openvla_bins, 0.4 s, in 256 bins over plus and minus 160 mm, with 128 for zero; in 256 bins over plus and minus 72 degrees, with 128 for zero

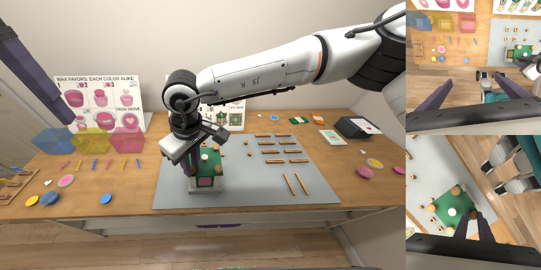R -36 106 423, 0 70 71, -65 54 -53, 24. L -300 -22 219, 0 70 71, 98 -16 16, 128. Base. Camera 544, 0 -70 -72

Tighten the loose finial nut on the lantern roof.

129 128 128 128 187 188 31 128 128 128 128 128 128 255 128 128 128
